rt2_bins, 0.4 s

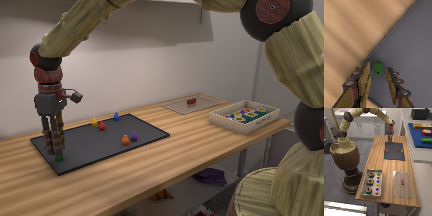R 733 6 57, -1 0 -100, 35 -94 0, 30. Base. Camera 125 512 446, 41 -85 -33, -90 -45 2

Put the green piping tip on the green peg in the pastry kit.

0 128 128 111 128 129 128 230 128 128 128
